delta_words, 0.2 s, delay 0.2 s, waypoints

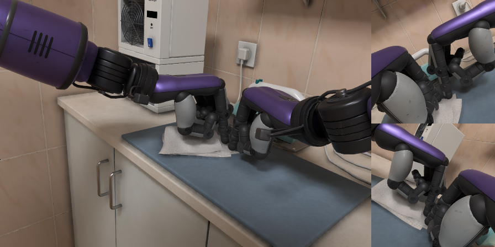R 151 331 712, -25 85 46, -15 -50 85, 0, tips 37 77 141, 30 84 218, 11 76 130, -17 70 116, -39 68 105. L 120 324 743, 52 85 9, -73 50 -47, 0, tips 37 -77 140, 30 -84 218, 10 -76 130, -18 -70 115, -39 -68 104. Camera 1204, 3 37 93, 100 -7 0

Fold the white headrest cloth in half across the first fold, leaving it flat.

R left 1 down 2 away 1 tipaway 0t500500500i500499500m499500500r500501500l500500500 L left 1 down 2t500500501i500500500m500500500r500500500l500500500
